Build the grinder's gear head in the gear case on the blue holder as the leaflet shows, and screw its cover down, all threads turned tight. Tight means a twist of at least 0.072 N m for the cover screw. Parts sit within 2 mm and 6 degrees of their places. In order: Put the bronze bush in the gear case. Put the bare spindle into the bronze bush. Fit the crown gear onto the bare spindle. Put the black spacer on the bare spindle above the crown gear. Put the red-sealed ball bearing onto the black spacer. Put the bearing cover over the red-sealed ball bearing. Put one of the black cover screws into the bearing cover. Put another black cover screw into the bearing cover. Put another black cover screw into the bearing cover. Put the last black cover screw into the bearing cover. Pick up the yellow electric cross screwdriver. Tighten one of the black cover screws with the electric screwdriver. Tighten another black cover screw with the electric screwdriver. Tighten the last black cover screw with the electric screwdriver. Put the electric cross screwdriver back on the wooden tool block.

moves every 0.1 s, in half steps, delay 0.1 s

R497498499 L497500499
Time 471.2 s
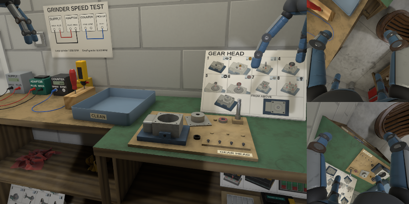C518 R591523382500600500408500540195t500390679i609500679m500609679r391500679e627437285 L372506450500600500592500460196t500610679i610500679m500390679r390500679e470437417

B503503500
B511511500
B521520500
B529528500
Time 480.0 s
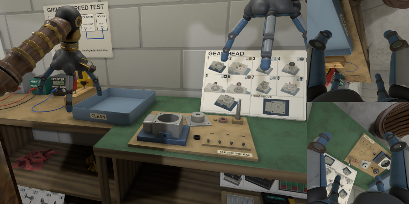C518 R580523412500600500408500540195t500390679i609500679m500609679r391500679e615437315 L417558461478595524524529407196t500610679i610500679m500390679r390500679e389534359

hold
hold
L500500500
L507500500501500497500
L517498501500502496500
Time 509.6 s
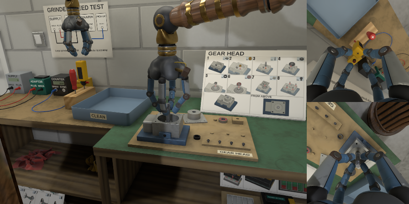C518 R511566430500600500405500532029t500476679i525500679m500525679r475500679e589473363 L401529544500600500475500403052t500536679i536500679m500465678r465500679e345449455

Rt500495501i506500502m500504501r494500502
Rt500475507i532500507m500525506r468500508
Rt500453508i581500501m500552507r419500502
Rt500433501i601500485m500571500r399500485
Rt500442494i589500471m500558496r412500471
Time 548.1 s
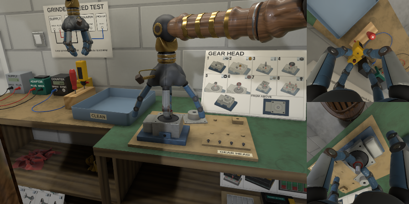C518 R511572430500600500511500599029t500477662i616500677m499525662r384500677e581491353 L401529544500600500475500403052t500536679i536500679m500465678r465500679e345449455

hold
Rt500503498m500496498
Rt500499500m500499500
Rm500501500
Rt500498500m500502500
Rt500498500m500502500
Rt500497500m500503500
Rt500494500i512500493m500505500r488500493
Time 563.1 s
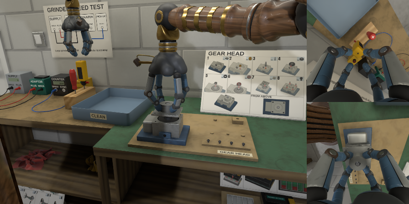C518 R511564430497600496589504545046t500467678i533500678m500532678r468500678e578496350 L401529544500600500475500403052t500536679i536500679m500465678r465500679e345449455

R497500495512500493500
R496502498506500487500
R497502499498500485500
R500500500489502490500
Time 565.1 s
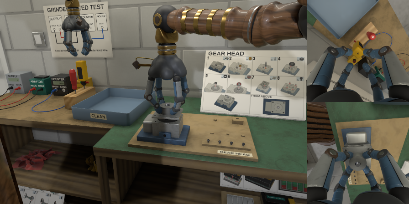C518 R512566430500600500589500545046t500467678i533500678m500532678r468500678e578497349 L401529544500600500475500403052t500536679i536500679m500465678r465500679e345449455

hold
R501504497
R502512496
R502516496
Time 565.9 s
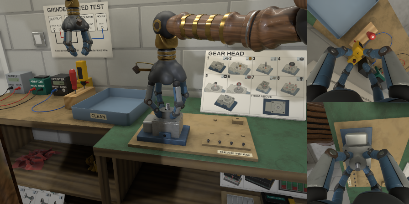C518 R511570430500600500589500545046t500467678i533500678m500532678r468500678e577498348 L401529544500600500475500403052t500536679i536500679m500465678r465500679e345449455

hold
R501498497
hold
R502498496
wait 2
R502500496
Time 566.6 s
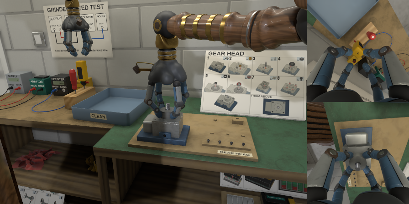C518 R512570430500600500589500545046t500467678i533500678m500532678r468500678e577498348 L401529544500600500475500403052t500536679i536500679m500465678r465500679e345449455

hold
hold
R501500497
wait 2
Rt500511495i485499493m500486494r515500493
Rt500501500i499500500m500499500r501500500
Rt500499500i501500500m500501500r499500500
R501502497t500498500i501500500m500501500r499500500
Rt500498500i501500500m500501500r499500500
Rt500498500i502500500m500502500r498500500
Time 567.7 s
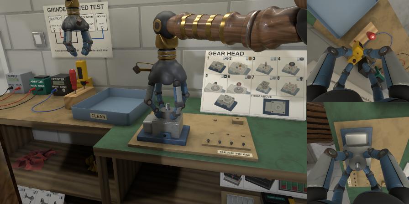C518 R512570430500600500589500545051t500464678i535500678m500535678r465500679e577498348 L401529544500600500475500403052t500536679i536500679m500465678r465500679e345449455

Rt500491500i509500500m500510500r490500500
Rt500492500i509500500m500510500r488500500
Rr490500500
Rm500503500r496500500
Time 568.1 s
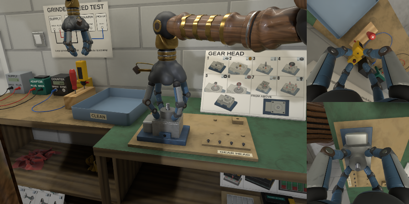C518 R512570430500600500589500545067t500456678i543500678m500543679r457500679e576498348 L401529544500600500475500403052t500536679i536500679m500465678r465500679e345449455

R502494496
R502484496r501500500e505490508
R501478497
R501476497
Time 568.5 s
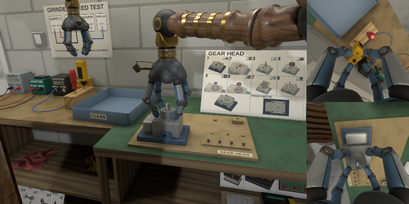C518 R512568430501600500589499545069t500456679i545500679m500545679r455500678e577497348 L401529544500600500475500403052t500536679i536500679m500465678r465500679e345449455

R501482497
R501490497
hold
hold
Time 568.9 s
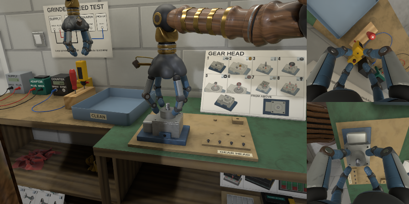C518 R512565430500600500589500545069t500456679i545500679m500545679r455500678e578496349 L401529544500600500475500403052t500536679i536500679m500465678r465500679e345449455

hold
Rt500496501i505500502m500503501r495500502
Rt500481505i526500505m500519505r474500505
Rt500457506i557500503m500538505r432500499
Rt500450501i579500488m500556500r421500488
Rt500456495i568500480m500544496r434500480
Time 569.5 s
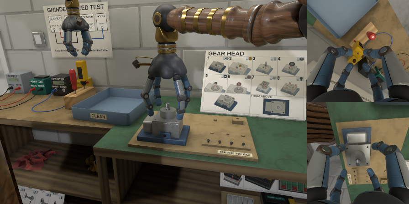C518 R512565430500600500589500545125t500425685i583500685m500570684r412500684e578496349 L401529544500600500475500403052t500536679i536500679m500465678r465500679e345449455

Ri540500482m500530494r466500483
Rt500488497i517500489r484500489
Rt500495499i512500491r487500490
Ri505500495
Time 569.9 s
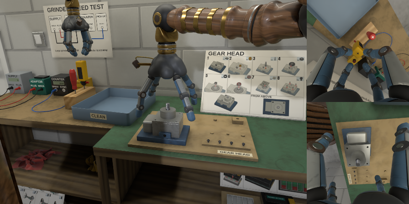C518 R512565430500600500589500545195t500391679i637500665m500608679r362500664e578496349 L401529544500600500475500403052t500536679i536500679m500465678r465500679e345449455

Rt500500499i506500495m500501500
R504498495t500510500i507500494m500494500
R510498494t500513500m500488500
R514500492500502500500t500512500m500488500
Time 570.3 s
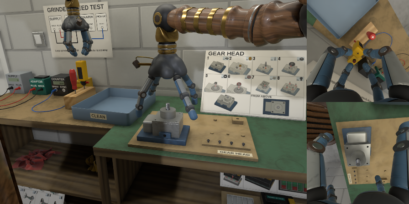C518 R512565430500600500589499545191t500396679i642500661m500606679r354500658e578496348 L401529544500600500475500403052t500536679i536500679m500465678r465500679e345449455

R515500490t500508500m500488500
R517500489t500505500m500488500
R519498488t500504500m500488500
R522498486t500505500m500488500
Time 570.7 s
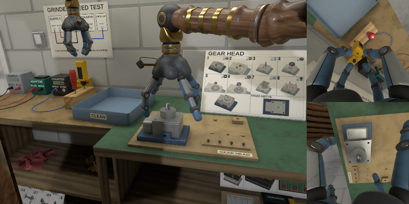C518 R515565428500600500590500545163t500407679i646500658m500590679r354500658e579496346 L401529544500600500475500403052t500536679i536500679m500465678r465500679e345449455

R529500482500502500500t500507500m500488500e515492483
R531500481t500508500m500488500
R531498481t500508500m500488500
R531500481t500508500m500488500
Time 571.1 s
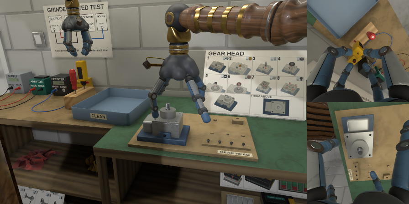C518 R521565425500600500590499544141t500415679i646500657m500576679r354500658e583495341 L401529544500600500475500403052t500536679i536500679m500465678r465500679e345449455

R534502479500502500500t500508500m500488500
R534504479t500509500m500488500
R535504480500502500500t500509500m500488500e516490476
R535504480t500509500m500488500
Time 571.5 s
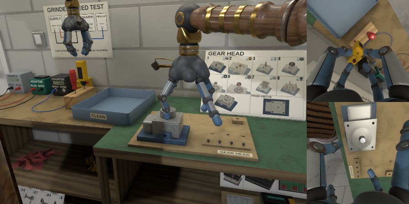C518 R529566421500600501590500543116t500426679i646500657m500561679r354500658e586495334 L401529544500600500475500403052t500536679i536500679m500465678r465500679e345449455

R534508479498502501500t500511500m500488500
R531514481t500512500m500488498
R530518484t500512500m500488493
R529520482t500512500m500489490
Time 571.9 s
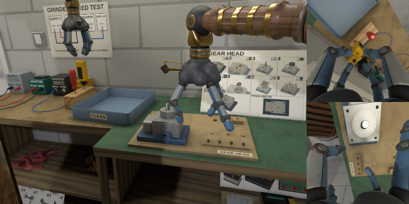C518 R536568417500600500591500542088t500439679i646500657m500547678r354500658e588493328 L401529544500600500475500403052t500536679i536500679m500465678r465500679e345449455

R527520483500502500500t500513500m500489487
R524522485t500513495m500488490
R517526489t500513490m500489494e501500494
R511530491t500511488m500490498e500502500
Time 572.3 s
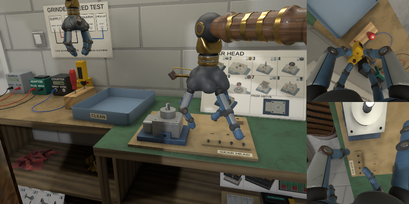C518 R541573414500600500591500541057t500456676i646500657m500532664r354500658e589494322 L401529544500600500475500403052t500536679i536500679m500465678r465500679e345449455

R510530494t500511488m500489499e496504498
R509528492t500511493m500495500e493506497
R507524493m500495500e494506499
R504520495t500505499m500497500e497506502
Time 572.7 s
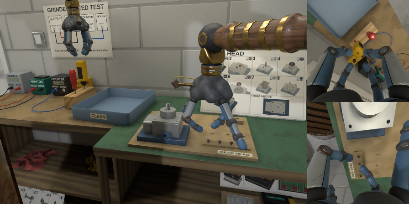C518 R543580413500600500591500541032t500470663i646500657m500522663r354500658e589494320 L401529544500600500475500403052t500536679i536500679m500465678r465500679e345448455

R502516496t500504500
R501514497t500504500
R501512497t500506500
R501510497t500505500
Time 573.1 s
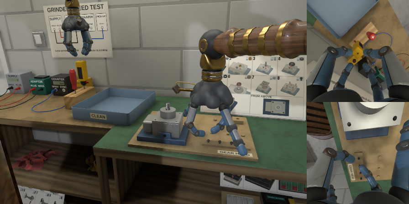C518 R543584413500600500591500541024t500476663i646500657m500519663r354500658e588495320 L401529544500600500475500403052t500536679i536500679m500465678r465500679e345449455

Rt500501499m500498499
Rt500502498i498500502m500495497r502500502
R501498497t500502500i500499500m500501500r500500499
Rt500502501m500501501
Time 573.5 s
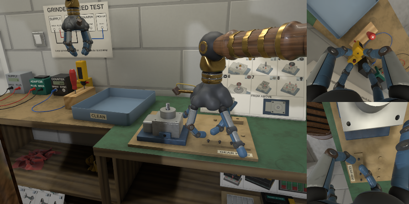C518 R543585413500600500591500541018t500479662i646500658m500517661r355500659e588496320 L401529544500600500475500403052t500536679i536500679m500465678r465500679e345449455

R502508499i501500499r498500498
R501524502m500501501r497500497
R500532500r497500497
R499528498r495500496
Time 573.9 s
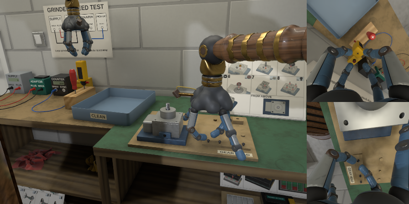C518 R544588414500600500591500541018t500481663i645500658m500519663r358500661e587497320 L401529544500600500475500403052t500536679i536500679m500465678r465500679e345449455

R501518497r497500497
hold
Rr495500496
Rt500502500m500498500r495500496
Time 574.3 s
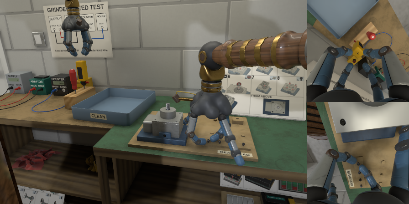C518 R544592414500600500591500541018t500481663i645500659m500519663r359500662e585498320 L401529544500600500475500403052t500536679i536500679m500465678r465500679e345449455

Rt500505500m500495500
hold
Rt500504500m500496500
Rt500504501m500496501
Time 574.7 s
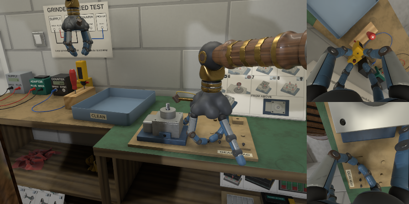C518 R544592414500600500591500541009t500486662i645500659m500514662r354500658e585498320 L401529544500600500475500403052t500536679i536500679m500465678r465500679e345449455

Rt500504501m500496501
Rt500499500i501500499m500500499
Ri499500500m500500499r501500501
Rr502500502
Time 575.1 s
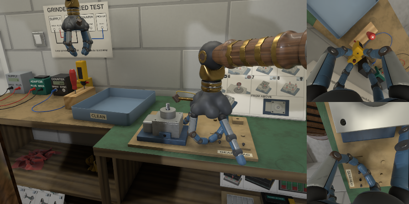C518 R544591413500600500591500541006t500487663i644500659m500513663r354500658e586498320 L401529544500600500475500403052t500536679i536500679m500465678r465500679e345449455

hold
hold
hold
R501490497
R501476497
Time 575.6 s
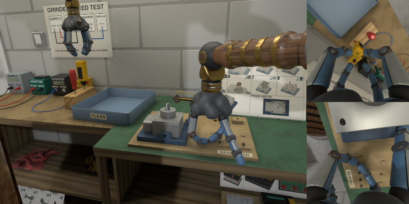C518 R544592414500600500591500541007t500486662i639500664m500513662r356500660e585498320 L401529544500600500475500403052t500536679i536500679m500465678r465500679e345449455

R497460499t500501500i505500496e511486510
R488448500500498500500e514482515
R465440505500492500500e508486528
R439438508500486500500e500492545
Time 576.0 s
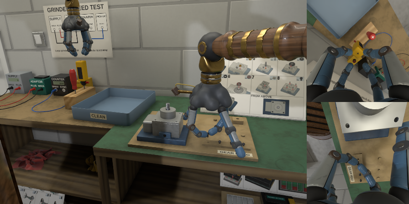C518 R542584414500600500591500542007t500486663i641500662m500513662r356500660e588496321 L401529544500600500475500403052t500536679i536500679m500465678r465500679e345449455

R419442513499480498500e493494561
R412450515499478498500e486498568
R423462513500482500500e483500560
R443476507501486502500e486500546
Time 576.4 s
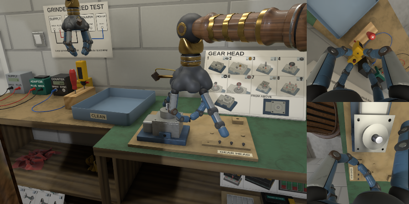C518 R526571417501600500584499554007t500487663i643500660m500513662r356500660e587494332 L401529544500600500475500403052t500536679i536500679m500465678r465500679e345449455

R469498503e488504526
R488514500500496500500
R498514497
R501504497501500502500
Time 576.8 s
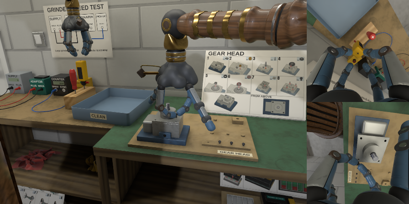C518 R518570418501600500580499560007t500487663i643500660m500513662r356500660e584495338 L401529544500600500475500403052t500536679i536500679m500465678r465500679e345449455

hold
hold
hold
hold
hold
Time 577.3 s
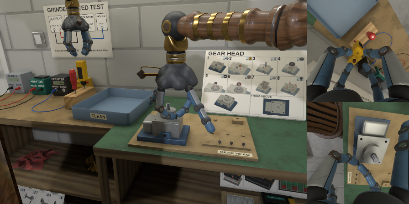C518 R518571418500600500580500560007t500487663i643500660m500513662r356500660e584495337 L401529544500600500475500403052t500536679i536500679m500465678r465500679e345449455

hold
R503504498
R504506500
R503506501
R502504499
R501504497500500500500
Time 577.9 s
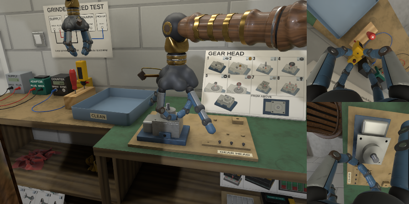C518 R518572419500600500580500560007t500487663i643500660m500513662r356500660e584495337 L401529544500600500475500403052t500536679i536500679m500465678r465500679e345449455

R501504497
hold
R501502497
R501504497
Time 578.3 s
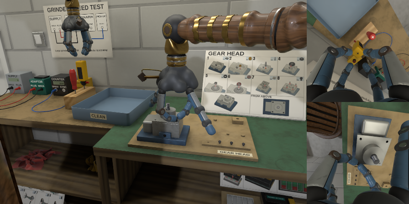C518 R518573419500600500580500560007t500487663i643500660m500513662r356500660e584496337 L401529544500600500475500403052t500536679i536500679m500465678r465500679e345449455

R501504497
R501504497
R501504497
hold
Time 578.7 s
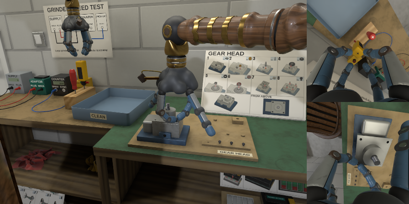C518 R518574419500600500580500560007t500487663i643500660m500513662r356500660e583496337 L401529544500600500475500403052t500536679i536500679m500465678r465500679e345449455

R502502496
hold
hold
hold
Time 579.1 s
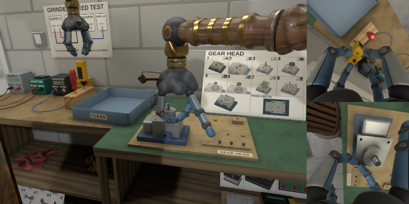C518 R518574419500600500580500560007t500487662i643500660m500513662r356500660e583496337 L401529544500600500475500403052t500536679i536500679m500465678r465500679e345449455

hold
Rt500499500m500501500
Rt500498500m500502500
Rt500497500m500503500
Rt500497500m500503500
Rt500496500m500504500
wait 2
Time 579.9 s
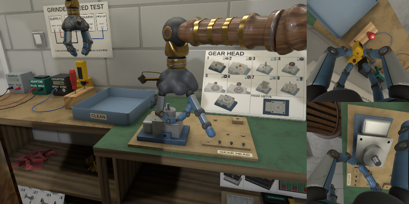C518 R518574419500600500580500560015t500482662i643500660m500517662r356500660e583496337 L401529544500600500475500403052t500536679i536500679m500465678r465500679e345449455

hold
R501496497
R501482497
R503470498i501500499r499500499
R516476495500502500500i502500498m500501501
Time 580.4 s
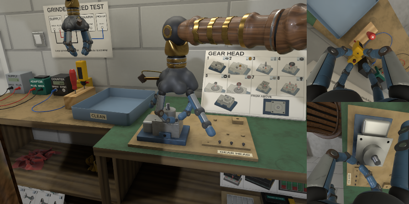C518 R518573419500600500580500560017t500481662i643500660m500518662r356500660e583496337 L401529544500600500475500403052t500536679i536500679m500465678r465500679e345449455

R531490490500504500500r498500498
R558508483500508500500i503500497e520488468
R581522478500512500500r497500497e524486452
R593530475500514500500t500499501i504500496e522488444
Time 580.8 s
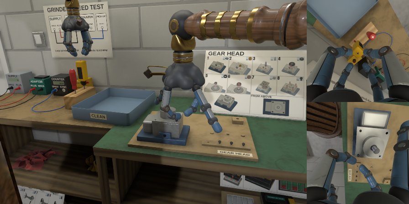C518 R525571417500600500582500557018t500481662i643500661m500519663r357500660e587494333 L401529544500600500475500403052t500536679i536500679m500465678r465500679e345449455

R596532473500514500500r496500497e519490443
R588534475500514500500i505500496r496500496e514494451
R575534481500512500500i503500497r497500497e507496462
R549534488i503500497r499500499
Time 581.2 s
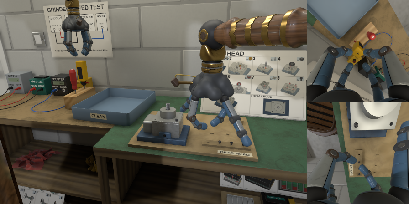C518 R545578412500600500588500548019t500481663i643500660m500519663r355500658e591492319 L401529544500600500475500403052t500536679i536500679m500465678r465500679e345449455

R524534492500502500500i501500499
R507522496
hold
hold
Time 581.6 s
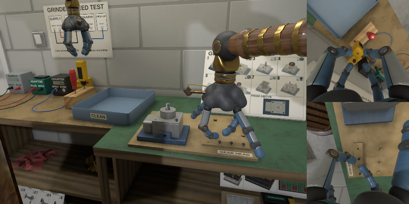C518 R552585411500600500589500545019t500481663i646500657m500519663r354500657e591493316 L401529544500600500475500403052t500536679i536500679m500465678r465500679e345449455

hold
hold
R500516500
R500532500
